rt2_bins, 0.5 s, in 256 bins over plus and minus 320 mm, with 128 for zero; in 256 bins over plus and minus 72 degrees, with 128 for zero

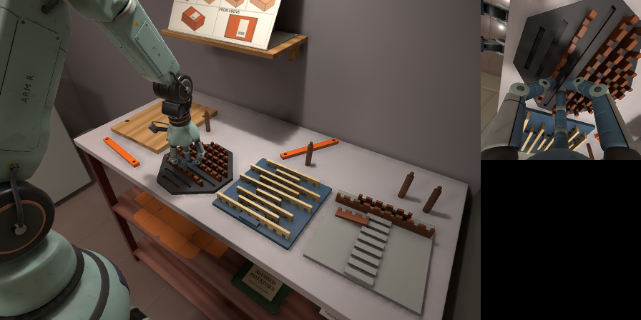R 416 71 912, 4 2 -100, 99 -9 4, 15, tips 0 -18 147, 12 8 146, -13 7 146. Camera -14 -470 1455, 61 48 -63, 60 -80 -3

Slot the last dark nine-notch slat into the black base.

0 143 78 130 127 121 132 223 128 128 128 128 128 128 128 128 128
